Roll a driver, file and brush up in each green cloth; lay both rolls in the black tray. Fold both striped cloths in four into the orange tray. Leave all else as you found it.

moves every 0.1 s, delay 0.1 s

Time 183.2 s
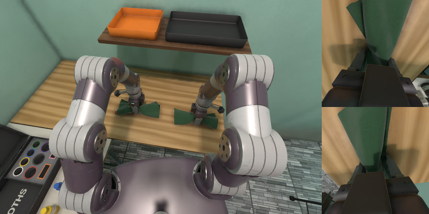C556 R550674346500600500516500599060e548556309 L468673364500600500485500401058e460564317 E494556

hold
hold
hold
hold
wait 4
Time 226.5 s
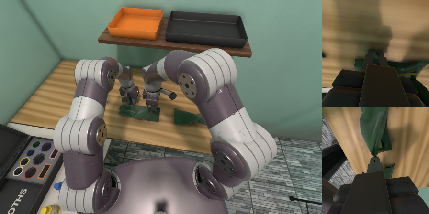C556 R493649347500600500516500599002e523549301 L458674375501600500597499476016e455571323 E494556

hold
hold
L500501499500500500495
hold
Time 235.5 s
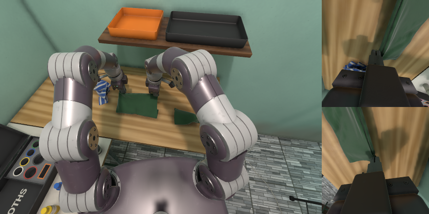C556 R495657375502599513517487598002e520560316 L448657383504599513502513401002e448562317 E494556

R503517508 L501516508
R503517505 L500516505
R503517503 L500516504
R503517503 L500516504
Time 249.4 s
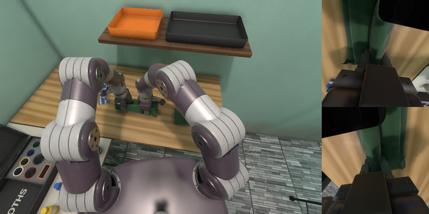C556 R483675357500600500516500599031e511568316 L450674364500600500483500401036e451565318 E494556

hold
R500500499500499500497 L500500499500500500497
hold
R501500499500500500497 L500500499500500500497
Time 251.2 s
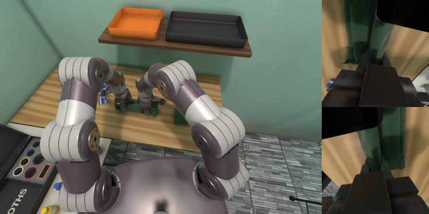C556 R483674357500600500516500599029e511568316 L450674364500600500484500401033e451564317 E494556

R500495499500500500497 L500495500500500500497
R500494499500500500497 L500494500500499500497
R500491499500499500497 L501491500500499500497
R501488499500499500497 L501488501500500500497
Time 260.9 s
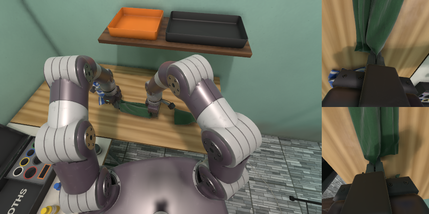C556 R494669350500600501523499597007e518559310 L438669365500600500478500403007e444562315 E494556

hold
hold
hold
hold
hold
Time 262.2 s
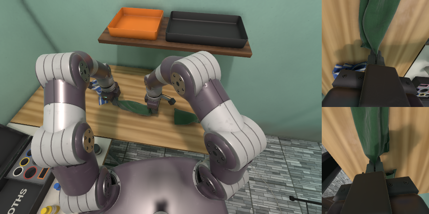C556 R494661351500600501523499597007e520555307 L438661364500600500478500403007e445557312 E494556

R501489500 L501488498
R500489500 L501490498
R500493499 L500494499
hold
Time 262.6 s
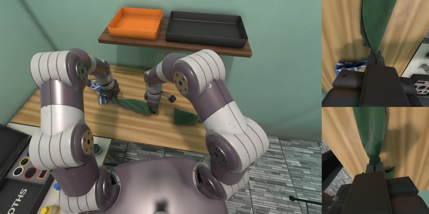C556 R494657351500600501523499597007e521553306 L438657364500600500478500403007e445555310 E494556

hold
hold
L501499499
hold
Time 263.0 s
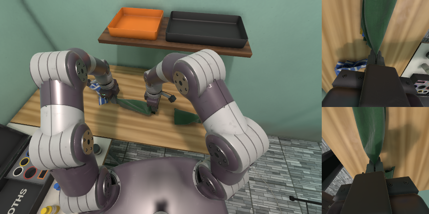C556 R494657351500600501523500597007e521553306 L438657364500600500478500403007e445556310 E494556

hold
hold
hold
hold
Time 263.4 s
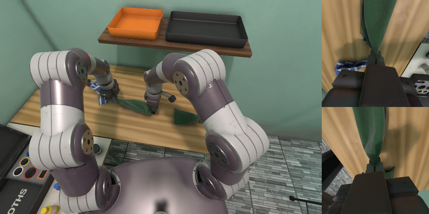C556 R494657351500600501523500597007e521553306 L438657364500600500478500403007e445556310 E494556

hold
hold
hold
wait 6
R501507500 L500501497
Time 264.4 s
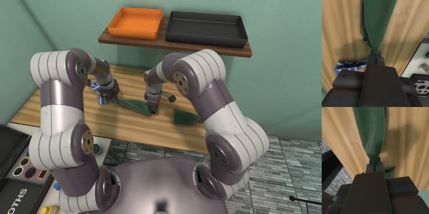C556 R494657351500600501523500597007e521553306 L438657364500600500478500403007e445556310 E494556

R501516500 L500504495
R500518499 L500506494
R500518499 L500506494
R500518499 L500505493
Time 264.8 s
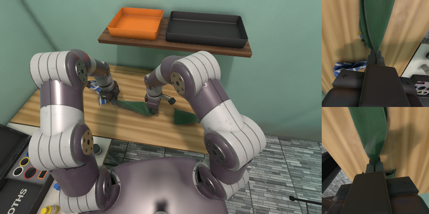C556 R494664351500600500523500597007e519557309 L438659362500600500478500403007e444556310 E494556

R501518499 L500505494
R501518499 L500505494
R500517499500500500508 L500505494
R500510499 L500503496
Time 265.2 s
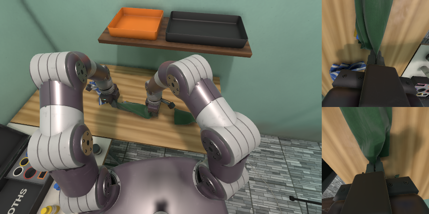C556 R494673351500600500523500597007e517562313 L437662360500600500478500403007e444556310 E494556

L500500498
hold
R501498499501500500515
hold
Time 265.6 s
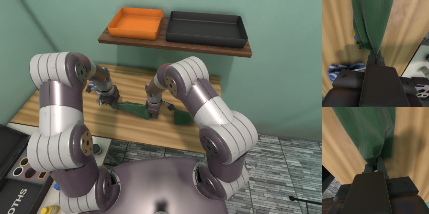C556 R494674351500600500523500597028e517562313 L437662359500600500478500403007e444556310 E494556

R500499499500500500515
hold
R501498500500500500497
R503488500500498500500 L500500495
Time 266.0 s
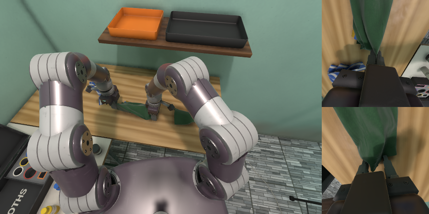C556 R494674351500600501523499597045e517562313 L437662359500600500478500403007e444556310 E494556

R505478499500496500497 L499501491
R506474499500496500500 L499501490
R506476499500496500500 L499501491
R503485499500497500500 L500500493
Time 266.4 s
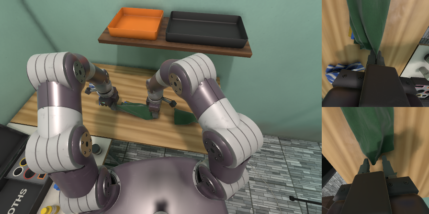C556 R496665351500600501518499598039e520556309 L437663356500600500478500403007e444555309 E494556

hold
hold
hold
hold
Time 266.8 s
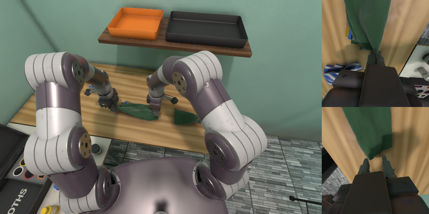C556 R496663351500600501516499599039e521555308 L437663355500600500478500403007e444555308 E494556

R501499499
R501499499500500500497 L500499498
L499500494
R500499499500500500497 L498501488
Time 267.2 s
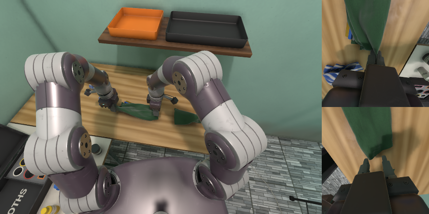C556 R496663351500600500516499599036e521555308 L436663355500600500478500403007e444555308 E494556

L498501485
R501499499500500500497 L498500485
L498500485
L498500486
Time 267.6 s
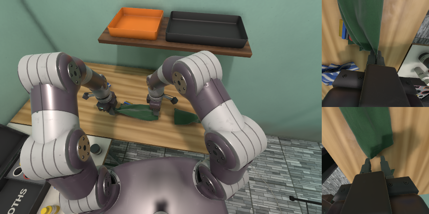C556 R496663351500600500516500599030e521555309 L435664349500600500478500403007e443553305 E494556

L499500491
hold
R500500500
hold
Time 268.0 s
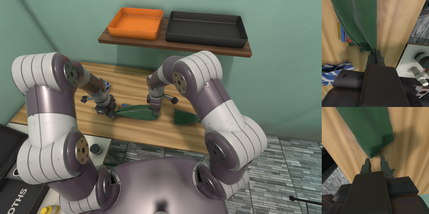C556 R496663351500600500516500599030e521556309 L435664346500600500478500403007e443552304 E494556

R500499500500501500500 L501500499
R499499502500508501500 L501507499
R497499504500515501500 L500514500
R496500505500518500500 L500517501
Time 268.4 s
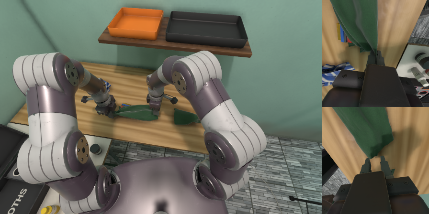C556 R495663352500600500524500597030e520556310 L435667346500600500478500403007e442554306 E494556

R496500506500518500497 L500516500500500500506
R496499506500518500500 L501509499
R496499505500518500500 L501502499501500500513
R496499505501518500500
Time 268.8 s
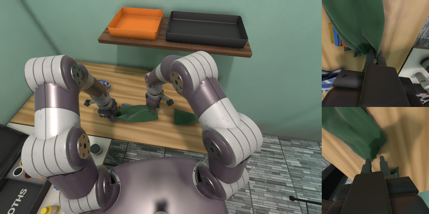C556 R494663355500600500550500586027e519558311 L435672346500600500478500403025e442557308 E494556

R496499505501518501500 L500497499
R496500505500517501500 L500490500
R496500506500517500500 L500483500
R496499506500518500500 L500480500
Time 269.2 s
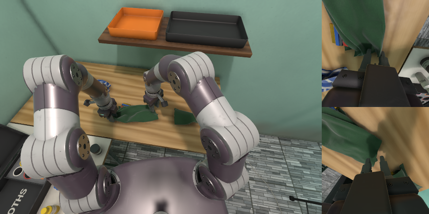C556 R491663357500600500572500570027e518559313 L435670346500600500478500403026e442555306 E494556

R496499505500518501500 L499481501500499500500
R496499505500518501500 L499488505500494500500
R496500505500518500497 L499496509500488500497
R496500506500518500500 L499499511499486500500
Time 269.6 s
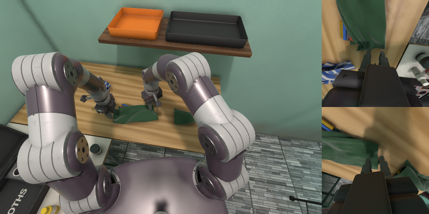C556 R489663360500600500588500547027e517561315 L434664348500600500484500401026e442553305 E494556

R496500506500518500500 L498499511500486501500
R496499505500517501500 L498499510500486501500
R496499504500517501500 L499499510500487500500
R497499505500518500500 L500499506501492500500
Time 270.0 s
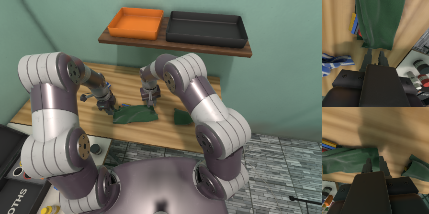C556 R487663363500600500598500521024e516563316 L433664353500600499506500400023e442555308 E494556

R497499506501517500500
R498499503501510500500
L501499499500500500500
hold
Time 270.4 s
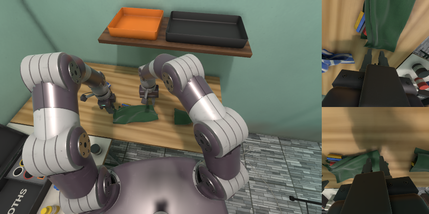C556 R486663365500600501600500501024e515564317 L433664354500600500510500401023e442555308 E494556

hold
R499508501 L501507502500501500500
R498517503 L501515506500502500500
R497521504499500500500 L501518508500503500500
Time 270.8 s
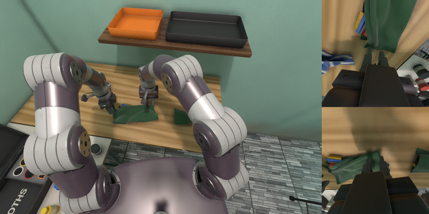C556 R485667366500600501600500501024e514566319 L433667356500600500509500400023e442558311 E494556

R497519503 L502517507500503500500
R499513501 L502512504
R500508499 L501507500
R501506499500500501497 L501506499
